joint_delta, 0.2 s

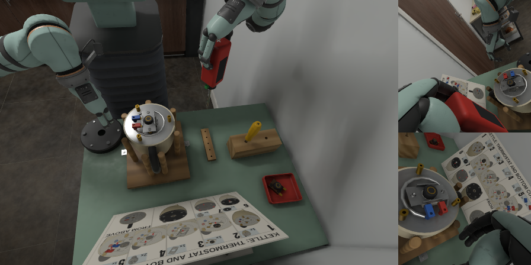R joints 45 27 -48 113 78 -119 86, 396 -34 241, -21 -9 -97, 89 39 -23, 40, tips 13 13 104, 18 65 105, 3 65 105. L joints 38 50 1 116 127 -128 38, 414 251 421, -2 1 -100, -58 82 2, 36, tips 11 -12 104, 19 -60 105, 4 -60 105. Torso joints 380. Base. Camera 740 130 693, -47 17 -87, 19 98 8

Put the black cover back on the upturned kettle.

R495531508494559508412500t500500500m500501500 L502501499500501500501485t504464489i498522492m500511496 B500500500
